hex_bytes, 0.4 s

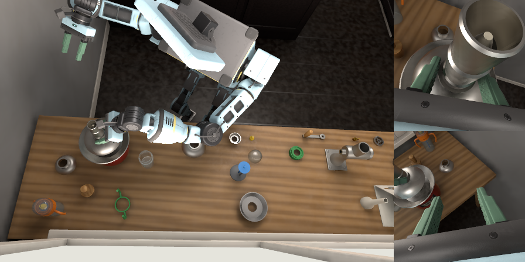R -405 854 629, -37 67 -65, -87 0 49, 55. L -305 994 356, -74 67 -5, -9 -2 100, 58. Base. Camera 2013, 8 93 36, 100 -9 0

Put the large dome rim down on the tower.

80080080080080080080D7937F88608008008009BF800800800
